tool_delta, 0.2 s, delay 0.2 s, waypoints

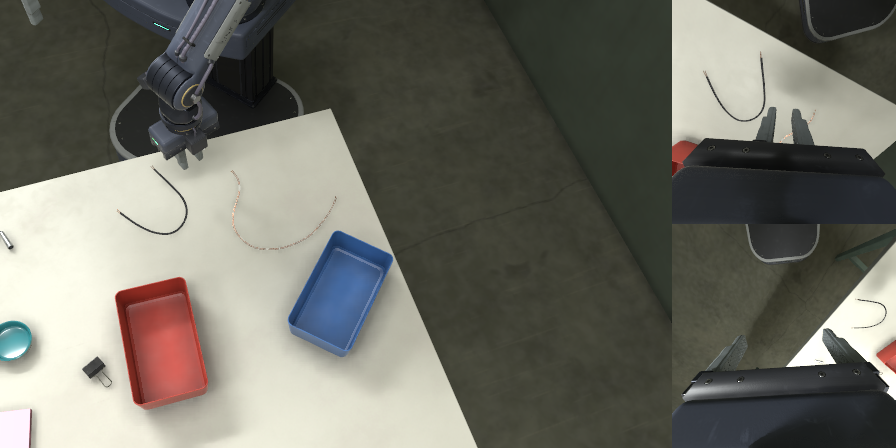R -464 939 858, 0 100 0, 85 0 -52, 110. L -167 1134 689, 1 100 0, 76 -1 65, 22. Camera 1221, 8 89 44, 100 -9 0

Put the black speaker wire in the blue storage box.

R500500500 L514473529501501490500
